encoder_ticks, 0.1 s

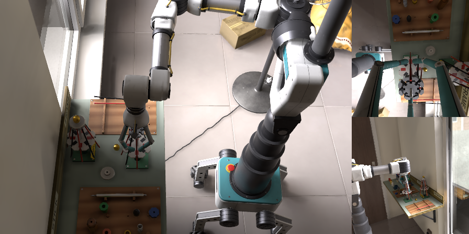R joints 92 11 -96 102 89 -76 119, 508 148 161, -1 14 -99, 88 -46 -7, 88, tips 0 -13 199, 12 6 199, -108 63 186. Torso joints 364. Base. Camera 421 857 1493, -3 -53 -84, -100 -5 6
3095,2176,951,3208,3062,1186,3397,88,0,-13,199,12,6,199,-108,63,186,364,0,0,2048

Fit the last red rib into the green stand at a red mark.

3097,2171,953,3204,3065,1183,3398,88,0,-13,199,12,7,199,-108,63,186,364,0,0,2048
